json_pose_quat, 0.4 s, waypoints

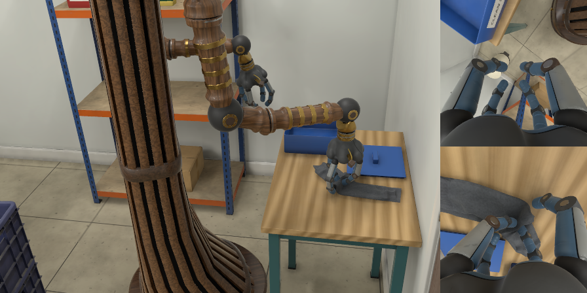R 539 -221 27, 2 0 -100, -50 86 -1, 4, tips 0 -3 174, 64 0 179, 0 21 180, -64 0 179. L 389 304 128, 27 6 -96, -57 -79 -21, 45, tips 0 32 179, 32 0 179, 0 -32 179, -32 0 179. Base. Camera -151 -1576 1054, 16 85 -50, 97 -22 -7
{"right": {"position": [0.539, -0.221, 0.027], "rotation": [0.009, -0.260, 0.966, -0.002], "gripper": 0.004, "thumb": [0.000, -0.003, 0.174], "index": [0.064, 0.000, 0.179], "middle": [0.000, 0.021, 0.180], "ring": [-0.064, 0.000, 0.179]}, "left": {"position": [0.389, 0.304, 0.128], "rotation": [0.070, -0.939, 0.315, -0.120], "gripper": 0.045, "thumb": [0.000, 0.032, 0.179], "index": [0.032, 0.000, 0.179], "middle": [0.000, -0.032, 0.179], "ring": [-0.032, 0.000, 0.179]}, "base": [0.000, 0.000, 0.000]}

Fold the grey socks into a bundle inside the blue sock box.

{"right": {"position": [0.538, -0.220, 0.096], "rotation": [0.047, -0.262, 0.964, -0.010], "gripper": 0.000, "thumb": [0.000, 0.003, 0.170], "middle": [0.000, 0.010, 0.175]}, "left": {"position": [0.388, 0.303, 0.128], "middle": [0.000, -0.033, 0.179], "ring": [-0.033, 0.000, 0.179]}}
